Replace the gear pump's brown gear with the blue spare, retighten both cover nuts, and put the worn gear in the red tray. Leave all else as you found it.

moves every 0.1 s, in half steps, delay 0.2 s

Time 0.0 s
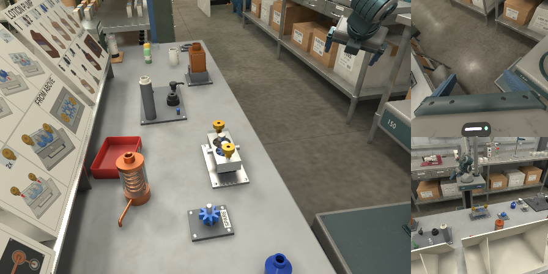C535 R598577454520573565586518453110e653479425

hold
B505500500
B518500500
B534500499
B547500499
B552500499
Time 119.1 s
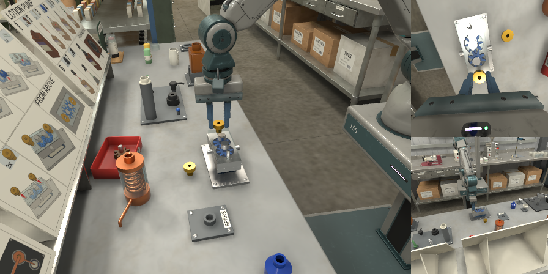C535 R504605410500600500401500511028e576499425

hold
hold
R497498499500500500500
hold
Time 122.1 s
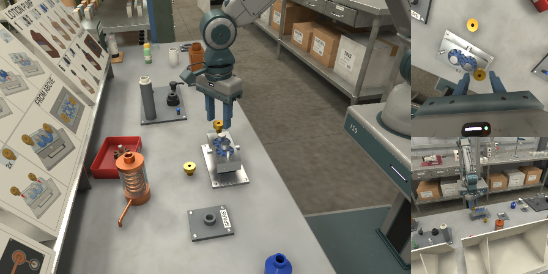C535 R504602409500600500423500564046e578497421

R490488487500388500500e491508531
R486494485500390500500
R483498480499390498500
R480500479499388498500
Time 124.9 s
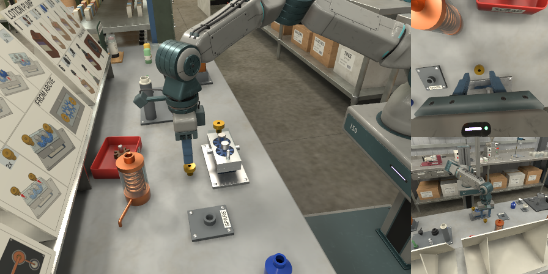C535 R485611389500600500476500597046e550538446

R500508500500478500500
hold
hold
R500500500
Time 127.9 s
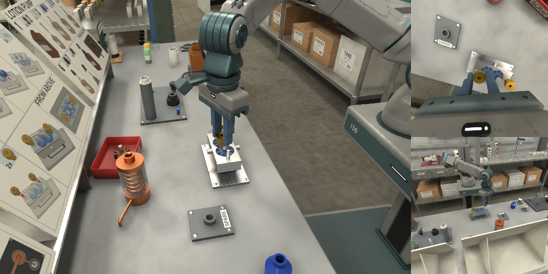C535 R507598385499600500442499582028e560525454

hold
R500502500499494498500
R500502500500484500500
R500502500500476500500
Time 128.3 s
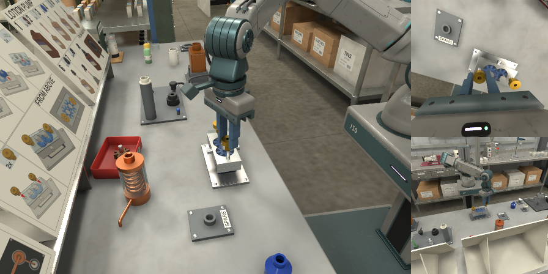C535 R509599385500600500442500582028e560526455

R502502499500474500500
R500504500500480500500
R500504500500490500500
R500504500
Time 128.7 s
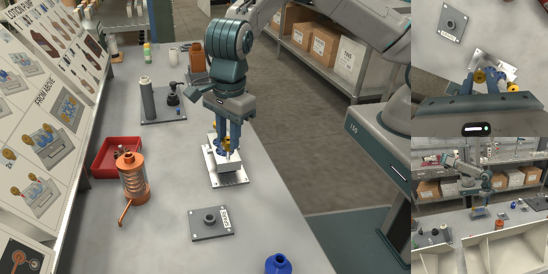C535 R509600384500600500431500572028e559527456

R500504500
R500504500
R500504500
R501506502
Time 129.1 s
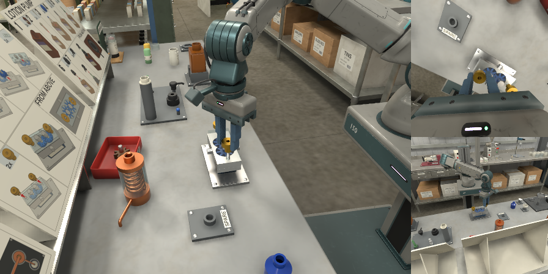C535 R509601384500600500428500569028e559528456

R500508500
R500510500
R500508500
R500508500
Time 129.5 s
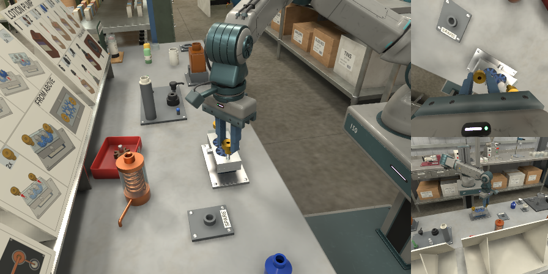C535 R509602384500600500428500569028e559528456

R500506500
R500506500
R499506498
R500508500
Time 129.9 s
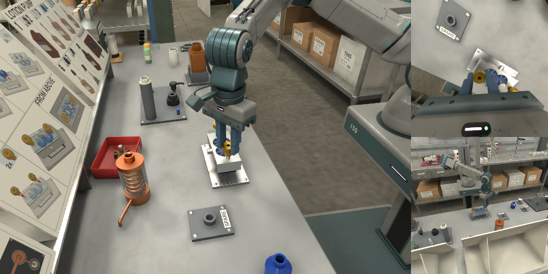C535 R509604385500600500428500569028e558529456

R500510500
R500500500
hold
hold
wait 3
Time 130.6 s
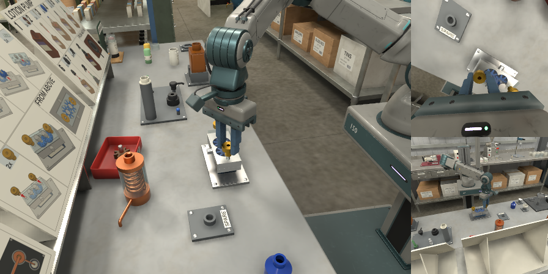C535 R509604385500600500428500569028e558529456

R500500500500518500500
R500502500500542500500
R500502500500572500500
R500502500500596500500e510472482
R500502500500608500500
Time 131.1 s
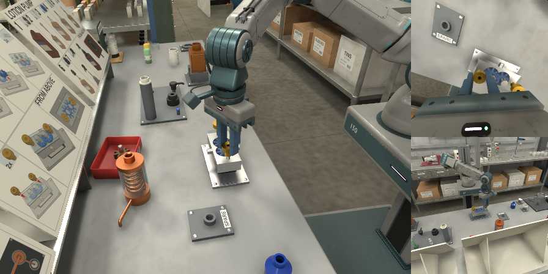C535 R509604385500600500443500582028e559527455

R500502500500610500500
R500502500500610500500e513468475
R500502500500610500500
R500502500503610501500
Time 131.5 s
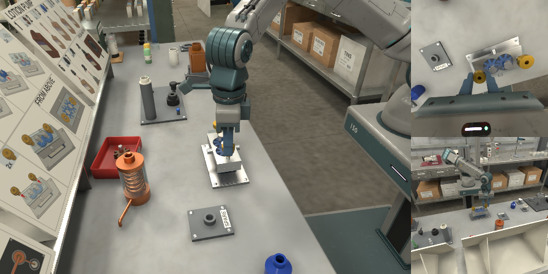C535 R509604384500600499527501596028e563519450

R500502500503610501500
R500502500500610500500e514472470
R500502500500610500500
R500502500502610499500
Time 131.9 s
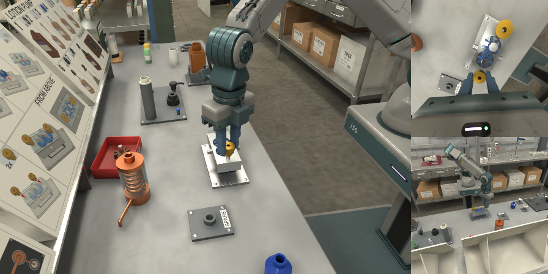C535 R509604384500600499588500548028e566512443

R500502500502610499500e512478467
R500502500500610500500
R500502500500610500500
R500502500503610501500
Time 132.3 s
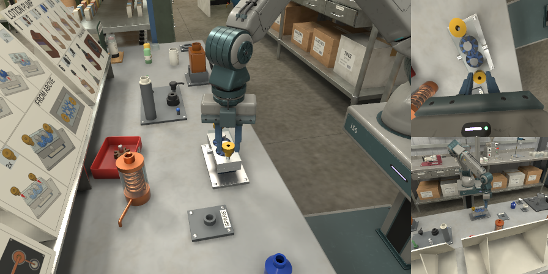C535 R509604384500600500598500481028e568508438

R500502500502610499500e511484465
R500502500500610500500
R500502500501610502500
R500502500502610499500e511488468
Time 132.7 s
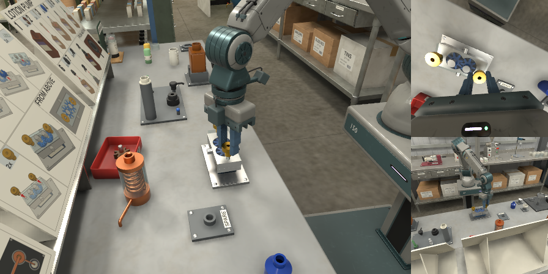C535 R509604384500600500555500416028e571503430

R500502500502610499500
R500502500503610501500
R500502500503610501500
R500500500503610501500e510494470
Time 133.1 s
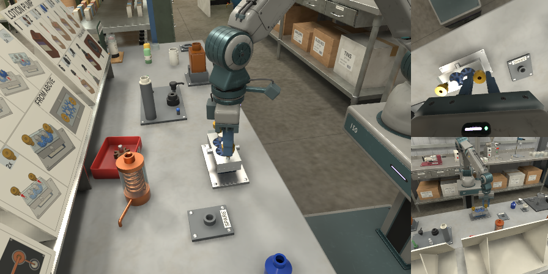C535 R509604384500600500478500402028e574500424

R500500500503610501500
R500500500501610502500
R500500500501610502500
R501500502502610499500
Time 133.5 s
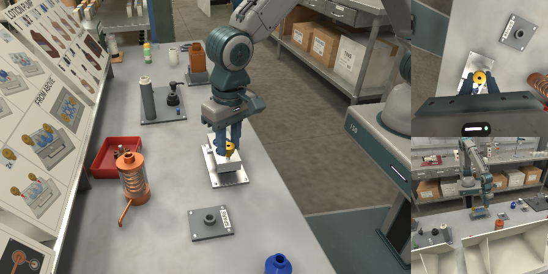C535 R509604384500600500415500448028e576499417

R503500501501610502500
R503500501501610502500e508496474
R503500501502610499500
R503500501500610500500
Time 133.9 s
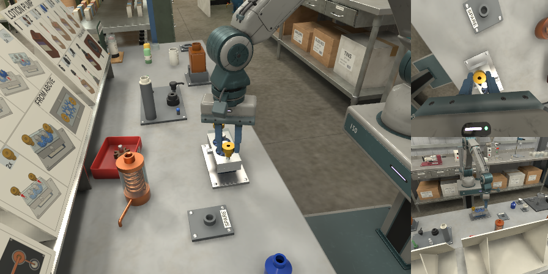C535 R509604384500600500403500524028e578498410

R503500501501604502500
R503500501502566499500
R503500501502526499500
hold
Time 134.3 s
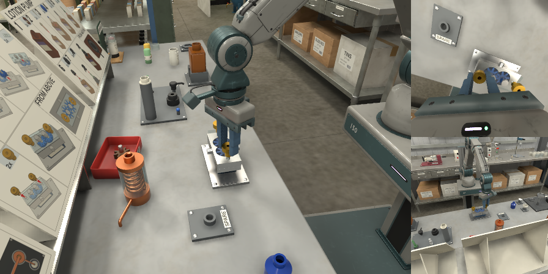C535 R509604384500600499446500584028e580497405

hold
R503500501502498499510
hold
hold
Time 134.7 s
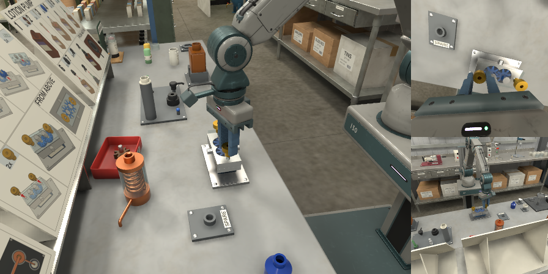C535 R509604384500600499450500587029e580497404

hold
R500500500500492500500
R500500500500454500500
R500500500500412500500e492502529
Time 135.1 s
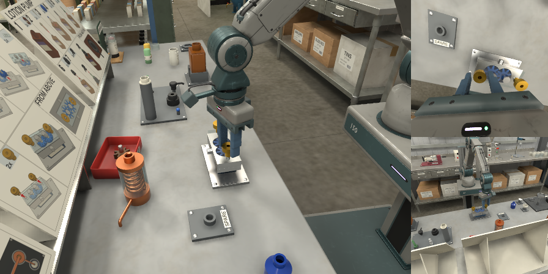C535 R510604384500600500449500586038e580497403

R498500501499392498500
R498500501499388498500
R500500500499386498500
R502500499499386498500
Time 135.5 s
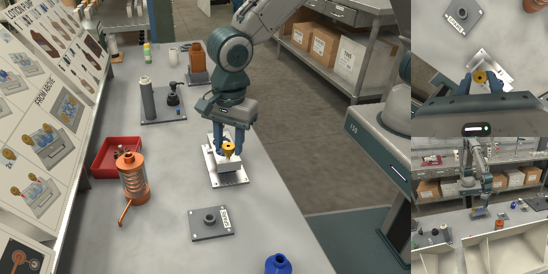C535 R509604384500600500405500531038e578498409

R500500500499386498500
R500500500500386500500e489504535
R500500500498388501500
R499500503499388498500
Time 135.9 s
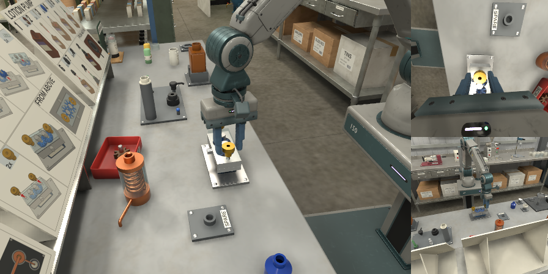C535 R510604384500600500408501460038e577498414

R500502500499386498500
R499502498499386498500
R500500500500388500500
R500500500500388500500e487514536
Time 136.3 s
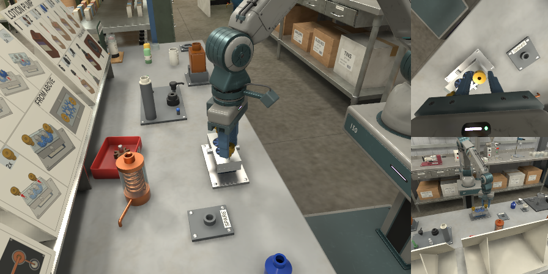C535 R509605384500600500466500406038e574500421

R500500500499386498500
R498500501499386498500
R500500500500386500500
R500500500500386500500
